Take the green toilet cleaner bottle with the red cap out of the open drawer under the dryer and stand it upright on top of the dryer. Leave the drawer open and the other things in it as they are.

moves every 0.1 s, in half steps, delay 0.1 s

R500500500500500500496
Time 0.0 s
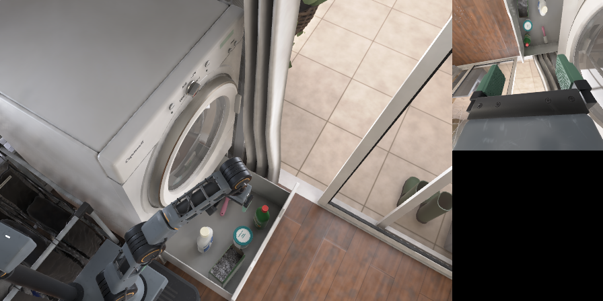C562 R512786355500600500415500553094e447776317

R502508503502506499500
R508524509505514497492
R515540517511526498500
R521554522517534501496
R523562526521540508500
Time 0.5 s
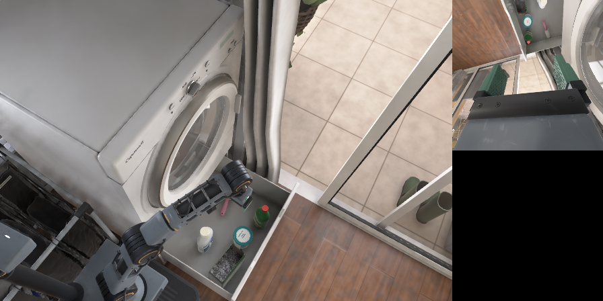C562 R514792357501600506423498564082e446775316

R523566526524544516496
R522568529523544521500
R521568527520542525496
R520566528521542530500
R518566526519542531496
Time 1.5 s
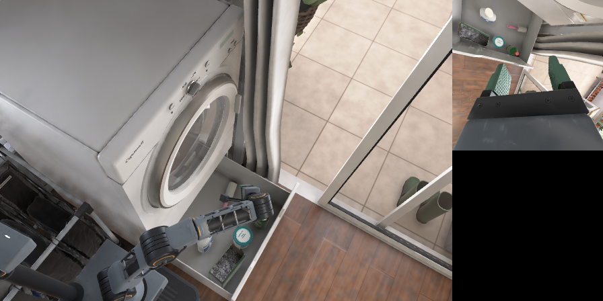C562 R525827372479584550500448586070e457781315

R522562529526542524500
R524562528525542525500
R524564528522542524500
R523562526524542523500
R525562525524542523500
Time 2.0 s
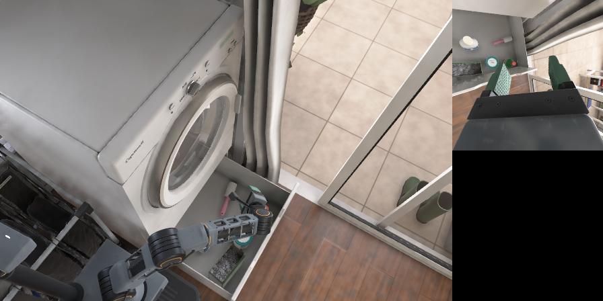C562 R531844380487566574544437564070e462785315

R526562524522542524500
R526562526523542526500
R526562526523542526500
R526562526523542526500
R526560526522542524500
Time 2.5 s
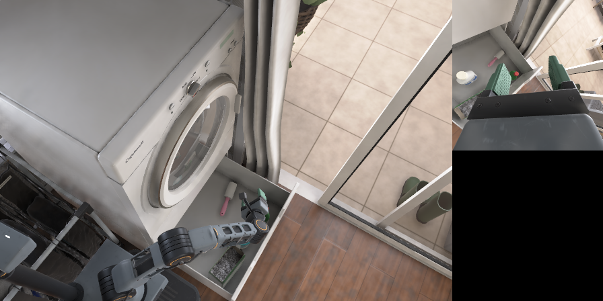C562 R539862387507546589579443523070e470793318

R526562526522542524500
R526562524523542526500
R526564524523542526500
R526564524521542527500
R526564524520542525500
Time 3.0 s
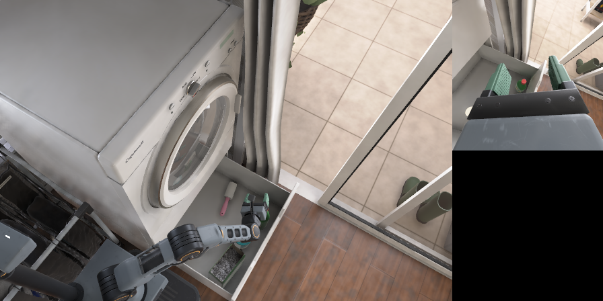C562 R546878393530533589591463483070e475801323

R525562522522542524500
R525564522522544524500
R523558519521540522500
R519550516518534517500
R516538514513528513500
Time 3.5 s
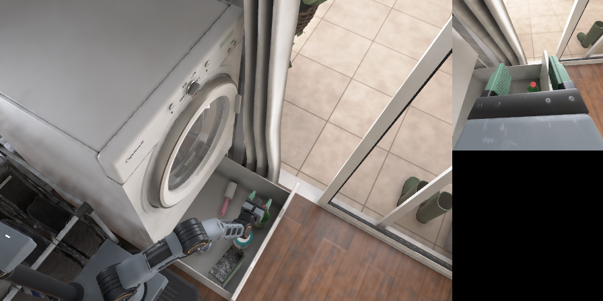C562 R553894397555527579583491445070e478815331

R511528510509520511500
R507516507506512506500
hold
hold
R500498500500500500500
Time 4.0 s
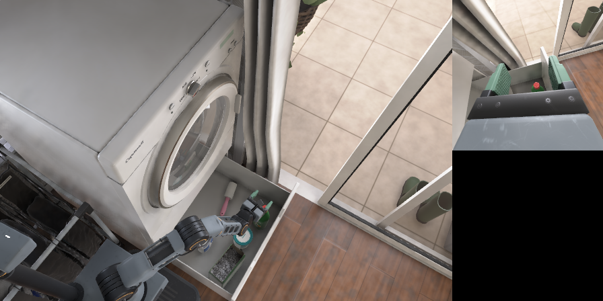C562 R555900399563526573576500435070e478821336

hold
R500502500
R498508501e500508500
R498518501e500518500
R500528500e500528500
R500534500e500536500
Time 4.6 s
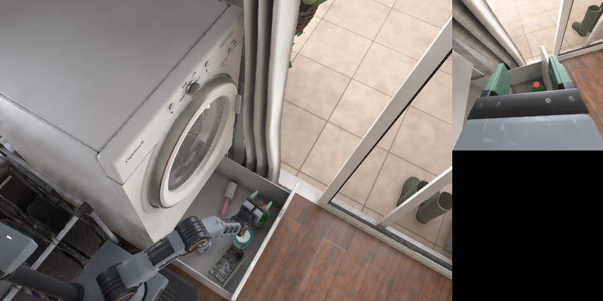C562 R555903399563526573576500435070e478823336

R500542500e500544500
R500550500e501550502
R500552500e503552501
R500548500e501548502
R500542500e500544500
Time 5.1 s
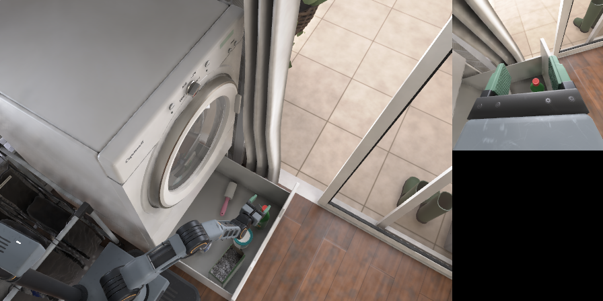C562 R555916399563526573576500435070e479837336

R500544500e500546500
R500546500e500546500
R500546500e500546500
R500544500e500546500
R500546500e500546500
